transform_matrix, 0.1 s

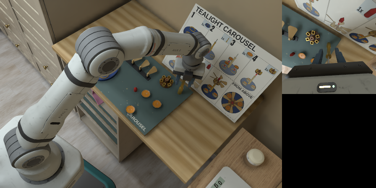R 610 -267 93, 0 0 -100, 38 -93 0, 41. Camera 3 -403 938, 46 25 -85, 56 -83 7
matrix: 0.926 0.378 0.002 0.610 0.378 -0.926 0.001 -0.267 0.002 0.000 -1.000 0.093; gripper: 0.041

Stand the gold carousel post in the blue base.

gripper: 0.001
